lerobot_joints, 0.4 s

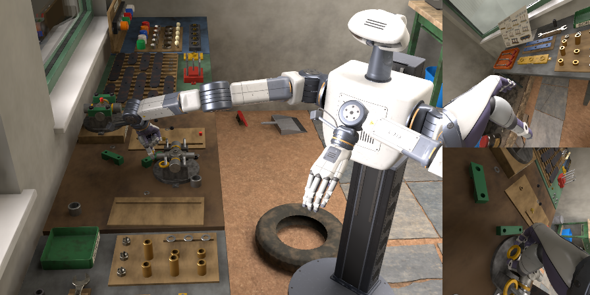R joints 95 26 119 51 37 75 -115, 411 -673 79, -5 39 -92, -69 -68 -25, 20, tips 15 22 124, 15 69 125, 6 45 63, -10 43 56, -22 42 51. L joints 102 35 -80 123 70 -97 85, 476 72 302, 0 0 -100, -100 0 0, 96, tips 15 12 123, 21 -106 124, 4 -106 125, -13 -107 122, -28 -104 102. Torso joints 682. Base. Camera 1435 559 1085, -64 -56 -52, -66 75 1
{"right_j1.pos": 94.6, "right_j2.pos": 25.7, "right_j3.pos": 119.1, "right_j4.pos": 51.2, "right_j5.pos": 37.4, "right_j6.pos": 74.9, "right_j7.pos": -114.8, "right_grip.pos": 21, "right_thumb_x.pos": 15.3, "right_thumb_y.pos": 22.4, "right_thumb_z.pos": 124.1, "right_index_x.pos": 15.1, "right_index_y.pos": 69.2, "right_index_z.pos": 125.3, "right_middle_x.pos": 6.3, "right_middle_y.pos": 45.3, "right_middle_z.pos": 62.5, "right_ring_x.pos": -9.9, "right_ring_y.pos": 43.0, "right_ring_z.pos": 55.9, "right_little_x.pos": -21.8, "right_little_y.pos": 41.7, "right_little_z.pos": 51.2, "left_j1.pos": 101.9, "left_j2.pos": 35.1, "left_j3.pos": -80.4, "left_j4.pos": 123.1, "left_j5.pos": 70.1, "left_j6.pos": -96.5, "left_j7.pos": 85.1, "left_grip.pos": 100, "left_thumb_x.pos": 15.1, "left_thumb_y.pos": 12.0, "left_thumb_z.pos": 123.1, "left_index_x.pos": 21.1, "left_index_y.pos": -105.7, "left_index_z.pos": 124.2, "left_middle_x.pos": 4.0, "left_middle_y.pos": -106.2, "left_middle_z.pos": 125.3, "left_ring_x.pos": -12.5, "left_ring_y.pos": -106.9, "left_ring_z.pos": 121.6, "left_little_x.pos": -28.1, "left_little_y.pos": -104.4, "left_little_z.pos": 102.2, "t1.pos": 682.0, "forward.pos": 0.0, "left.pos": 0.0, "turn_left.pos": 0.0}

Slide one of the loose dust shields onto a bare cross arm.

{"right_j1.pos": 94.2, "right_j2.pos": 26.0, "right_j3.pos": 119.6, "right_j4.pos": 50.8, "right_j5.pos": 37.3, "right_j6.pos": 75.9, "right_j7.pos": -115.3, "right_grip.pos": 5, "right_thumb_x.pos": 16.4, "right_thumb_y.pos": 35.7, "right_thumb_z.pos": 121.4, "right_index_x.pos": 16.6, "right_index_y.pos": 56.7, "right_index_z.pos": 122.4, "right_middle_x.pos": 6.4, "right_middle_y.pos": 44.5, "right_middle_z.pos": 63.3, "right_ring_x.pos": -10.0, "right_ring_y.pos": 43.2, "right_ring_z.pos": 55.7, "right_little_x.pos": -21.5, "right_little_y.pos": 41.7, "right_little_z.pos": 51.2, "left_j1.pos": 102.0, "left_j2.pos": 35.0, "left_j3.pos": -80.4, "left_j4.pos": 123.0, "left_j5.pos": 70.1, "left_j6.pos": -96.6, "left_j7.pos": 85.2, "left_grip.pos": 100, "left_thumb_x.pos": 15.1, "left_thumb_y.pos": 12.0, "left_thumb_z.pos": 123.1, "left_index_x.pos": 21.1, "left_index_y.pos": -105.7, "left_index_z.pos": 124.2, "left_middle_x.pos": 4.0, "left_middle_y.pos": -106.2, "left_middle_z.pos": 125.3, "left_ring_x.pos": -12.5, "left_ring_y.pos": -106.9, "left_ring_z.pos": 121.6, "left_little_x.pos": -28.1, "left_little_y.pos": -104.4, "left_little_z.pos": 102.2, "t1.pos": 682.0, "forward.pos": 0.0, "left.pos": 0.0, "turn_left.pos": 0.0}
